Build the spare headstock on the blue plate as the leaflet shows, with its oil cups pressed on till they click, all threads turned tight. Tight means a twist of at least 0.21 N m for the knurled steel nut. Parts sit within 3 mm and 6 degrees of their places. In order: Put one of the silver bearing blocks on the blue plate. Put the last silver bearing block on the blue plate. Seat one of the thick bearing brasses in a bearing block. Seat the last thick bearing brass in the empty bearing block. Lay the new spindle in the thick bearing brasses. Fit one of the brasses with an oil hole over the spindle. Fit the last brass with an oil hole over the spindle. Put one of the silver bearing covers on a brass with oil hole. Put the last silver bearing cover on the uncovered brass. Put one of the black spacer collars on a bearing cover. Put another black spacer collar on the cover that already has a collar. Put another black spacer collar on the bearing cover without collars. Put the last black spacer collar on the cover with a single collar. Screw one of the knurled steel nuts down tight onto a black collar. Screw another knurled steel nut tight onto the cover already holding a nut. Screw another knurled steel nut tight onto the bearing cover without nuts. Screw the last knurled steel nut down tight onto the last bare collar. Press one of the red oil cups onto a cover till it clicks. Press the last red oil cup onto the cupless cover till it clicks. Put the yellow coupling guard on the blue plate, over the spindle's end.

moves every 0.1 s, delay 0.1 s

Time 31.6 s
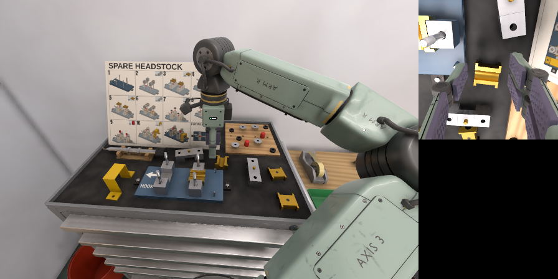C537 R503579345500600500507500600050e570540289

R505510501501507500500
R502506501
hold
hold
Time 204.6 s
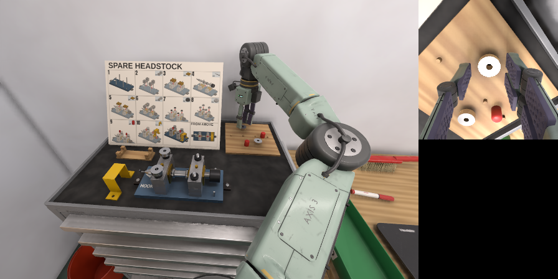C537 R535585392500600500571500570042e559554311

R501506500e502496496
Re501497497
R500501500
hold
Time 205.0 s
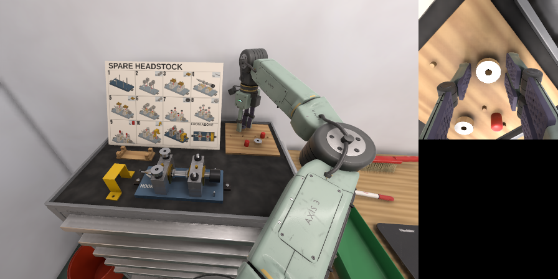C537 R535589393500600500571500570042e560553309

R500500500500500500476
R500500500
hold
hold
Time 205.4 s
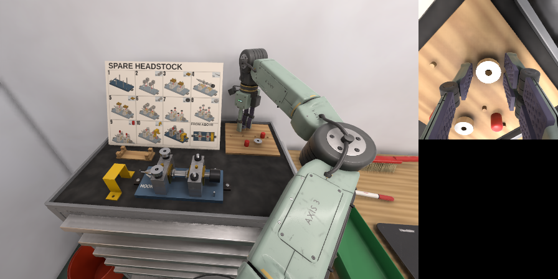C537 R535589393500600500571500570035e560553309

hold
hold
hold
hold
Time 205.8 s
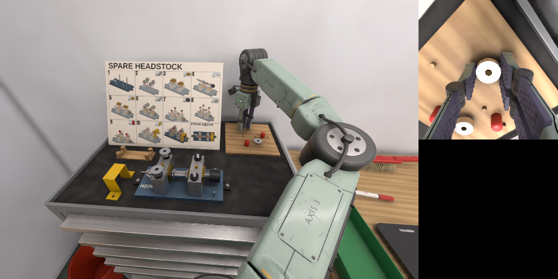C537 R535589393500600500571500570028e560553309

R500495498500499500500
R500489494500496500500
R502486483500489500500
R503487471500482500500
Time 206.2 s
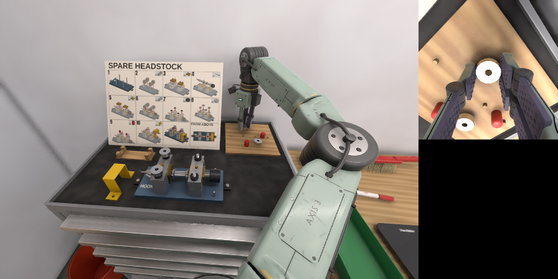C537 R535587391500600500570500572028e561552309

R502488463500476500500
R499488461499474500500
R496491468499477500500
R492493476499481500500
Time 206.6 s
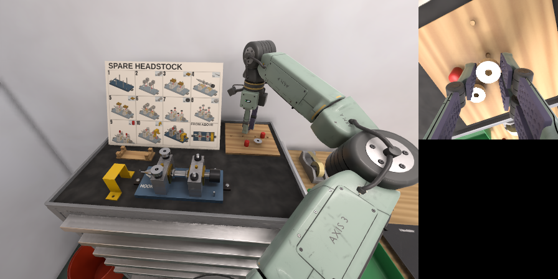C537 R536582377500600501543499590028e569550298

R487493478499480500500e504491488
R482492475499476500500e503487486
R479490472499473500500e504492488
R477489470499471501500
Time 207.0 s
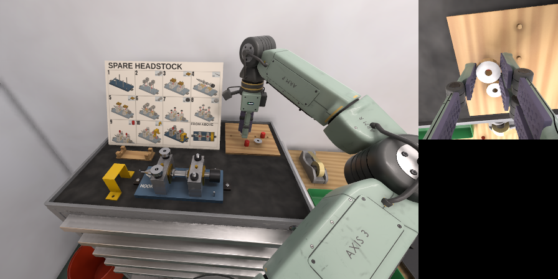C537 R530578367501600501513499599028e572547292

R476490469499470501500
R476490468499469500500e502495492
R476489468499468500500e500488489
R476489468499469500500e500493493
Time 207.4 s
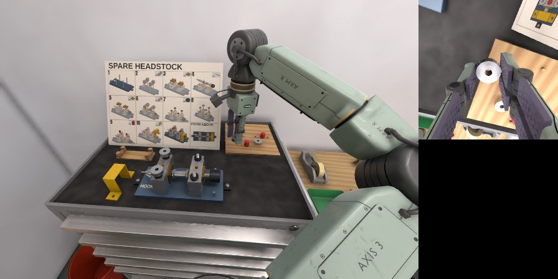C537 R520574354500600501469499595028e574546288

R475489468499469501500e501501499
R476490469499469501500e500501502
R475489468499469500500e498491496
R475489468499469500500e496490498
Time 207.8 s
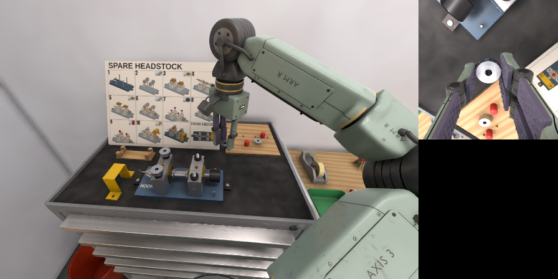C537 R510570340500600501430500571028e574544286

R475489468499469500500e496498505
R475490468499469501500e495503512
R476490469499470501500e493503515
R477491470499471500500e492501515
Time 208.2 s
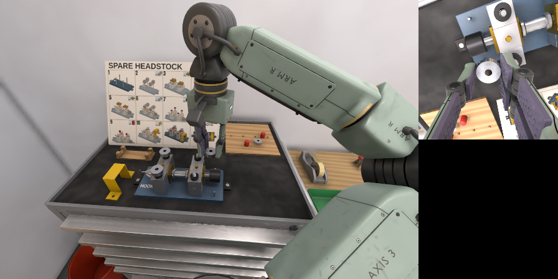C537 R500565326500600501406500533028e572542288

R482496477499477500500e493495506
R487501484499483500500e497492497
R493504491499491501500e500496496
R496506496500496501500
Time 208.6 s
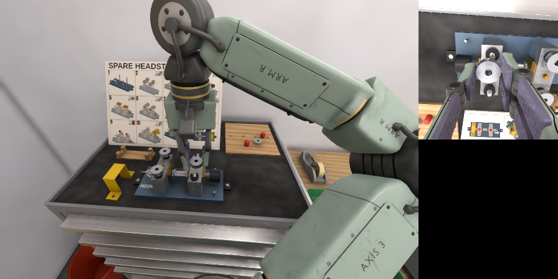C537 R492563316501600500400501499028e569540290

R499504499
hold
hold
R500503500
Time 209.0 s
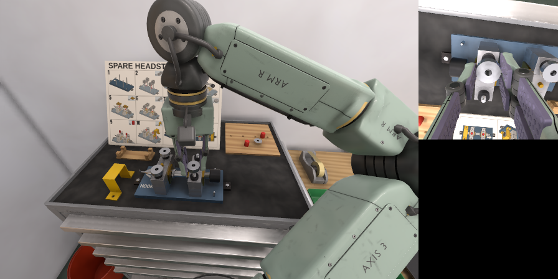C537 R491565315500600500400500495028e570541290

R500506500
R500507500
R500507500
R500506500
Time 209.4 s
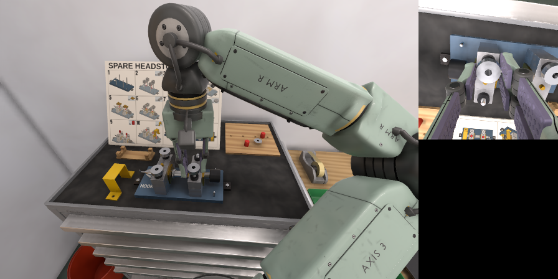C537 R491567315500600500400500495028e570542290

R500504500500504500500
R500502500500522500500
R500501499500542500500e500472470
R500501499500552500500e499474471
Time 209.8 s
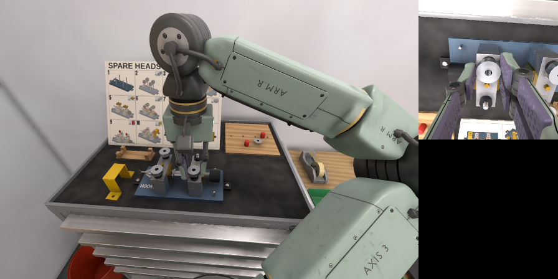C537 R491569315500600500400500509028e571541288

R500501499500554500500e498487485
R500501500500554500500e499497497
R499501500500554500500e500500501
R499501500500553500500e500501502
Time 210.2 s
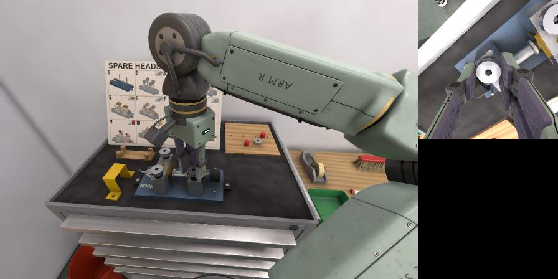C537 R491569315500600500435500576028e570534280

R499501500500554500500e500502502
R499501500500555500500e501502502
R499501500500554500500e501502502
R499501500500554500500e501502502
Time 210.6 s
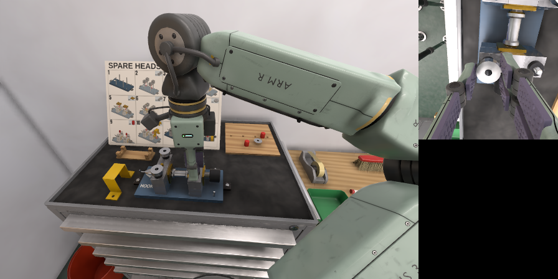C537 R491569315500600500509500600028e570534281

R499501500500553500500e500501501
R499501500500553500500e501502502
R500501500500554500500e500497497
R500501500500554500500e500496495
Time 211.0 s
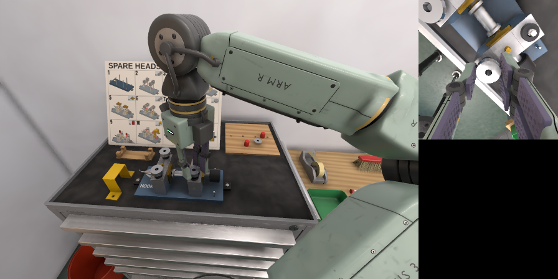C537 R491569315500600500577500564028e570534281

R500501500500553500500e500499498
R500501500500554500500e500501501
R500501500500554500500e500502502
R500501500500554500500e500502502
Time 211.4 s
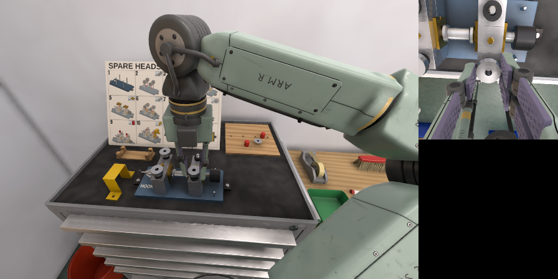C537 R491569315500600500599500489028e570533280

R500501500500554500500e500502502
R500501500500554500500e500502502
R500501500500553500500e500498498
R500501500500553500500e498488487
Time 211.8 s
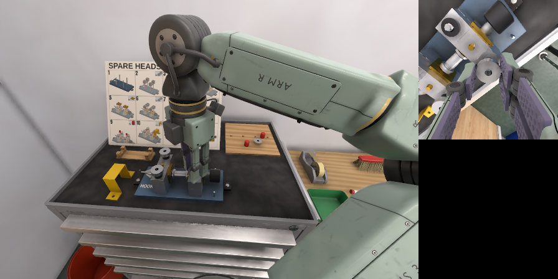C537 R491569315500600500561500421028e570534281

R500501500500550500500e497488486
R500501500500532500500
hold
hold
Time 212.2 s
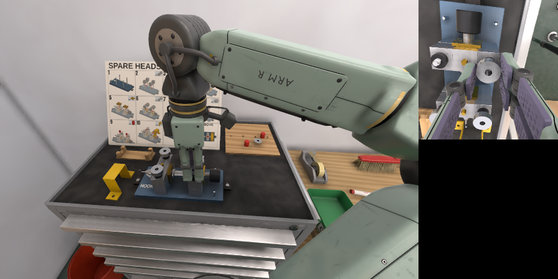C537 R491569315500600500500500400028e570530276

hold
R500501500500500500510
R500501500500500500507
hold
